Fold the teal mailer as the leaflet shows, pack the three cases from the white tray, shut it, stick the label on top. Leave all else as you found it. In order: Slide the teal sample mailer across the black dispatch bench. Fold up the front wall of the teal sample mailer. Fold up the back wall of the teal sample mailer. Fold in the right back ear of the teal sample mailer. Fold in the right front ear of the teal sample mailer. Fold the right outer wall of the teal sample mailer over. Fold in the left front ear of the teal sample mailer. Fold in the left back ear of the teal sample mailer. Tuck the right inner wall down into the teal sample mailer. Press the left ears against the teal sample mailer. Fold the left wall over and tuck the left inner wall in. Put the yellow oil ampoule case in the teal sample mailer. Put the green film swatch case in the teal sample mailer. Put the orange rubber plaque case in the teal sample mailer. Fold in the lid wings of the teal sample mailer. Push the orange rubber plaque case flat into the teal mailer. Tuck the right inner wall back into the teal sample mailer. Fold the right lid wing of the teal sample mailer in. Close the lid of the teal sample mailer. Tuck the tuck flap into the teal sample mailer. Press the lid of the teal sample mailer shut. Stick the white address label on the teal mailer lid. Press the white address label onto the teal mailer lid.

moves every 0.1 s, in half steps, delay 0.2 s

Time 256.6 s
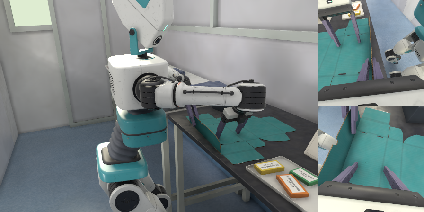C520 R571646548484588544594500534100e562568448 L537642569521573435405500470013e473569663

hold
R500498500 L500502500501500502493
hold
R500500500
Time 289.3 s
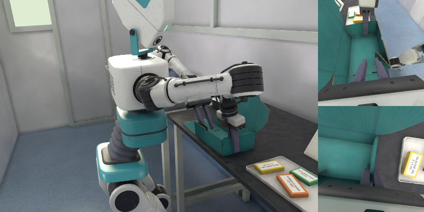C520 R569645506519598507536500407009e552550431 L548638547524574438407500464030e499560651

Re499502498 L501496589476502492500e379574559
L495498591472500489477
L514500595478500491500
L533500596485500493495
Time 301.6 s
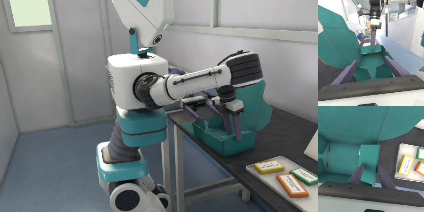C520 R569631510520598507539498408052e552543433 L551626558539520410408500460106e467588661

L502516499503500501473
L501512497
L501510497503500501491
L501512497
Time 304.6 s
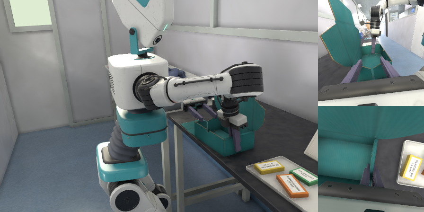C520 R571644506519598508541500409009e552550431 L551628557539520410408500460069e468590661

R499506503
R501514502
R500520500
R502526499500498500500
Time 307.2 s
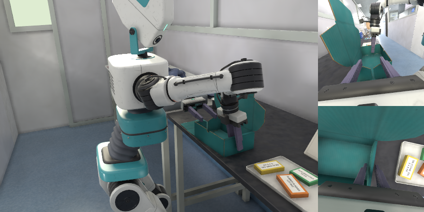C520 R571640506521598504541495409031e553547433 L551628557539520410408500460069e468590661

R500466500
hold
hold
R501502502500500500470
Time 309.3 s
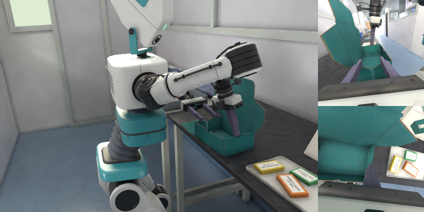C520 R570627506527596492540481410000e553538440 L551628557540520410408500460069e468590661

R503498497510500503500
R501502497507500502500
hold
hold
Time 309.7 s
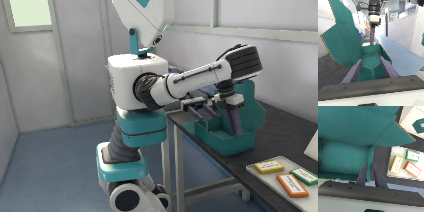C520 R570627506524597496541486410024e552540437 L551628557539520410408500460069e468590661

hold
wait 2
R502536499506500504500
R502570499513500506500e504538482
R500584500515500507500e503544480
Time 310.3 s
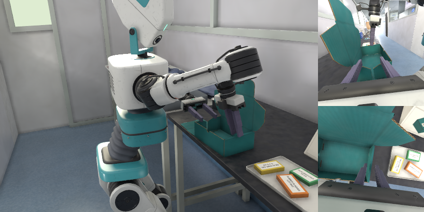C520 R571627506524597498541488410030e552540435 L551628557539520410408500460069e468590661

R498576501515500505500e501544480
R500546500508500504500
R502514499
hold
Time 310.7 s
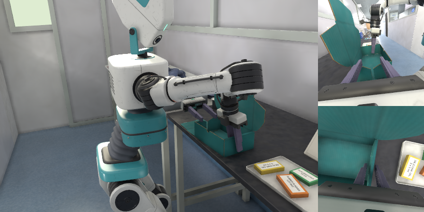C520 R570644506519598508541499409030e552549431 L551628557539520410408500460069e468590661

R500500500500500500470
hold
hold
hold
R502502499500500500500
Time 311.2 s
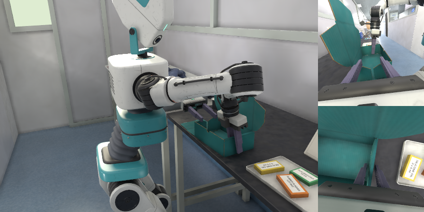C520 R570645506519598508541500409022e552550431 L551628557539520410408500460069e468590661

hold
L501508502
L502490506
L499472513503498503482
L483472540513498506500
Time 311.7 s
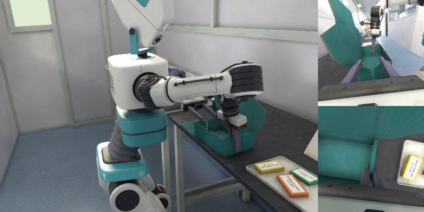C520 R570645506519598508541500409009e552550431 L551628557539520410408500460069e468590661

L468490569525500510471
L467502572529506504500
L470508562530512495461
L470512558531514491500
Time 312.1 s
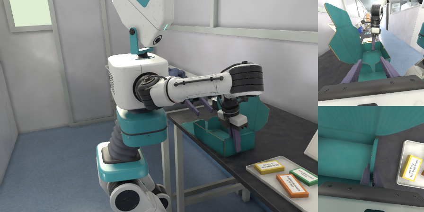C520 R571645506519598508541500409009e552550431 L547623568539533414409501459066e461579664

L471510555530514489487
L473510555528514490500
L473510555528514490490
L473508555530514489500
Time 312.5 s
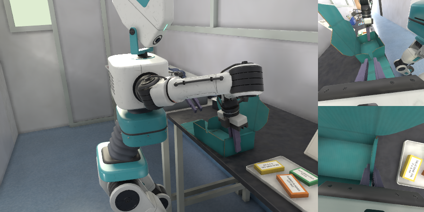C520 R571645506519598508541500409009e552550431 L540625581534549420406516470020e452573664

L471508555530516489490
L474510556529516492500
L477510553527512492500
L485504533517508494500
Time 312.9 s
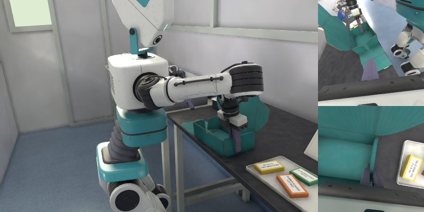C520 R571645506519598508541500409009e552550431 L534627593530564429405529486000e445570664

hold
hold
hold
hold
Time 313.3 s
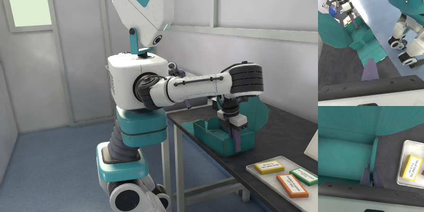C520 R571645506519598508541500409009e552550431 L531628599529569434406533494000e440568663

hold
L499500498
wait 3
R502502499515500507500 L499504498505504496500
R503502497528500513500 L499506496510510492500
R502502495534500517500 L499506492511514490500
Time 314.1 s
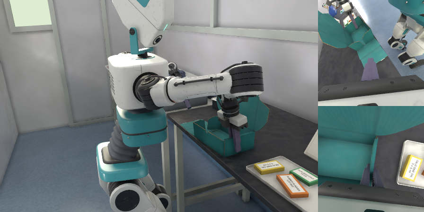C520 R571645506519598508541500409009e552550431 L531628599529569434406533494000e440568663

R502502495533500515500 L501506491511514490500
R500502496526502512500 L510506475513516489500
R500502496516502509500 L521502454514518486500
R502502499503500503500e492508490 L530496436514522486500e571504508
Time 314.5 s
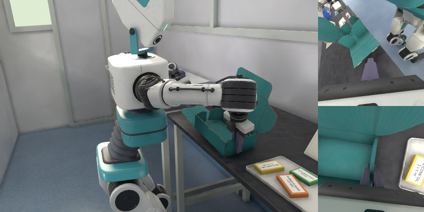C520 R571645505508595531541526412009e542557416 L531629597528572437408540505000e442569663

R501502502490500497500e514486514 L534490426516524486500
R500502504478500491500 L536478429518522485500
R498504505470500488500 L532470435517522487500
R498504505467500485500 L528466438519524489500
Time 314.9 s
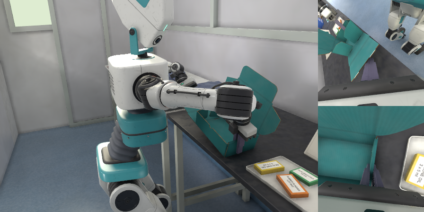C520 R571645505506593536539531414009e541558415 L536629586526576440414547521000e457570665

R497504503469500486500 L529468440522524490500
R498504501479500491500 L530476442523524492500
R500504500490498495500 L528488447524524495500
L524500451525520497500
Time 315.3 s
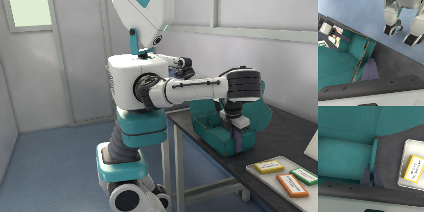C520 R571645506517598513541505409009e550552427 L544622571523583449426549546000e478567661

L522512456523518498500
L519524463519518499500e569480451
R500504500500500500500 L515530471517516500500e556488456
L509538484515512501500
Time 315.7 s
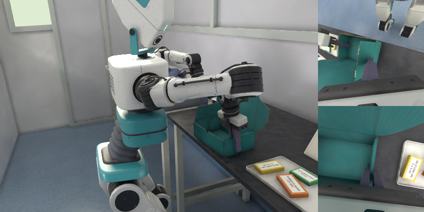C520 R571645506519598509541500409009e552551430 L549622560517591462436540566000e500562651

L502536495511510502510
L500514500517510506509
L498494501525512510527
L498494501524512508500
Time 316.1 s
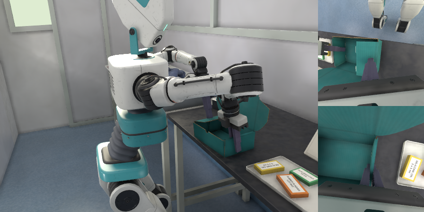C520 R571645506519598509541500409009e552550431 L551627555514594470444532576000e510560643

L496502506519512506536
L495508508515512507500
L496512506515512507540
L501528502517512506523
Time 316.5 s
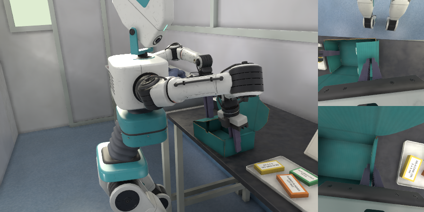C520 R571645506519598509542500409009e552550431 L551626556507599486449515585014e517556634

L505546496517512506494
L504558499513508506500
L501562502505502502481
L500560504500500500500
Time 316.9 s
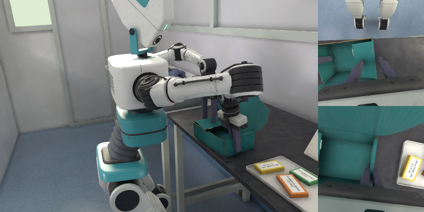C520 R571645506519598508541500409009e552550431 L551630556502600497456504590058e522556627

L498552507
L498532505
L499512503500500500490
L500500504
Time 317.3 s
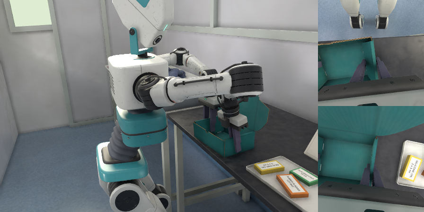C520 R571645506519598509541500409009e552550431 L551644557500600500458500591039e524562625

L498496507500500500490
L497494510
L496494506
L498496505
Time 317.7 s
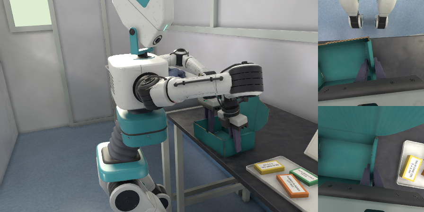C520 R571645506519598509541500409009e552550431 L550645558500600500458500591021e523563626

hold
hold
L501500502500500500480
hold
hold
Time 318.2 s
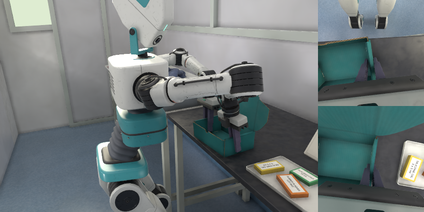C520 R571645506519598509542501409009e552550430 L550644559500600500458500591020e522562627

hold
hold
hold
L501500497500500500500
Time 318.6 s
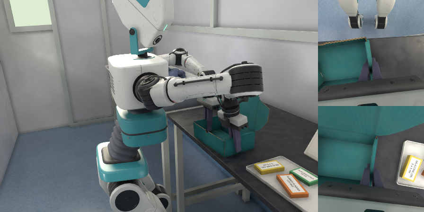C520 R571645506519598509541500409009e552550430 L550644559500600500458500591008e522562628

L501506497
L501514497e502498495
L500522500e502502495
L500530500e502514499
hold
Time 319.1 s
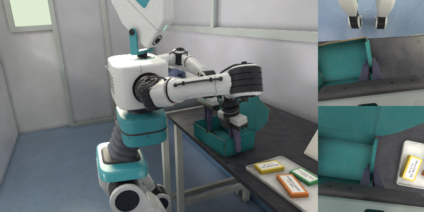C520 R571645506519598509541500409009e552551431 L550644559500600500458500591008e522562627

hold
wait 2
L500520500
L500510500
L500508500
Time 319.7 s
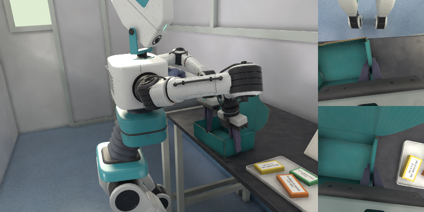C520 R571645506519598508541500409009e552550431 L550644559500600500458500591008e522562627

hold
hold
L500508500500500500522
hold
hold
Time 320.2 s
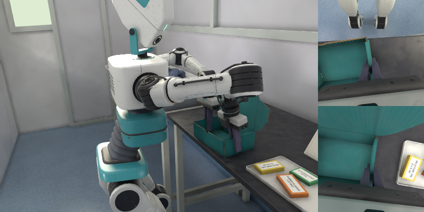C520 R571645506519598509541500409009e552550431 L550644559500600500458500591008e522562628

hold
hold
L500500500
hold
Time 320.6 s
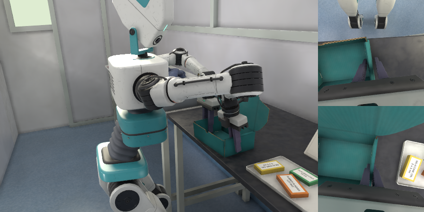C520 R571645506519598509541500409009e552550431 L550645559500600500458500591030e522562627

L498498501
L498478501505498502500
L500446500513498506500
L499422498518500508500
L500410500521500509500
L498426501518500508500
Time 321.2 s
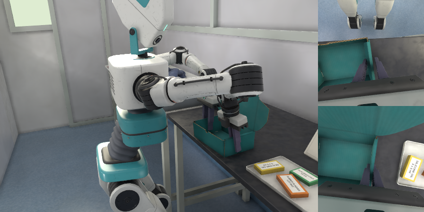C520 R571645506519598509542500409009e552550431 L549640559498600504458495590030e523559625

L500464500
hold
L500502500501500502500
L500502500501500502470
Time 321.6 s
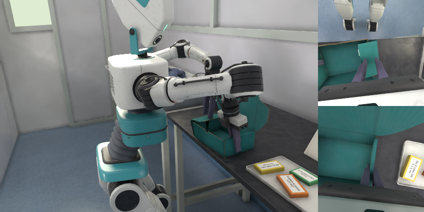C520 R571645506519598509541500409009e552550431 L549625559493599516458483589030e526550618

hold
L500502500
hold
hold
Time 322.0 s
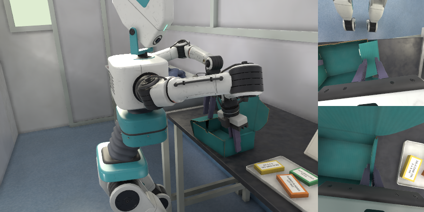C520 R571645506519598509542500409009e552550431 L549625559492598516459482589030e526550617

hold
hold
hold
hold
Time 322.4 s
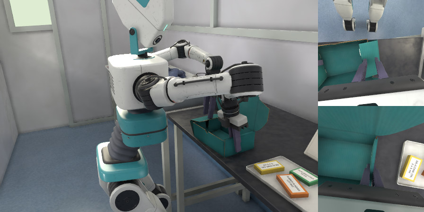C520 R571645506519598509542500409009e552550431 L549625559492598516459482589030e526551617

hold
hold
hold
L502508499
L502518499
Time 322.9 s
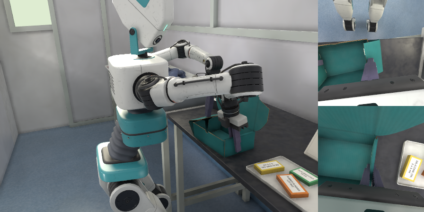C520 R571645506519598509542500409009e552550431 L549625559492598516459482589000e526551617

L501524497
L501530497
L500532500
hold
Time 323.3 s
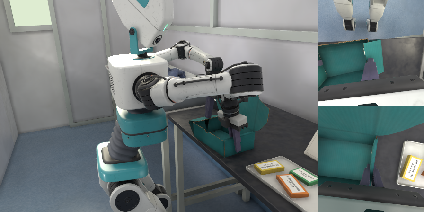C520 R571645506519598509541500409009e552550431 L550627559493598516458483589000e526552617

hold
L496528508
hold
L496504508500500500500
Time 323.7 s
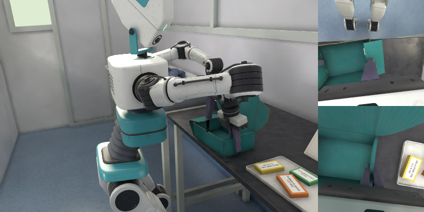C520 R571645506519598509541500409009e552550431 L550628557493599515458484589000e526552617

L500464504492500496500
L500428500482500492500e472466540
L500416500474500488500e459466558
L498440505472500489530
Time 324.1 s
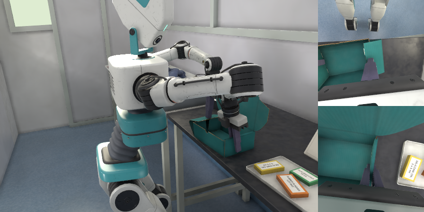C520 R571645506519598509542500409009e552550430 L550627558494599513458485590000e525551619

L495478510475500490500
L495502510479500491540
L496508512479500491540
L494508513479500491540
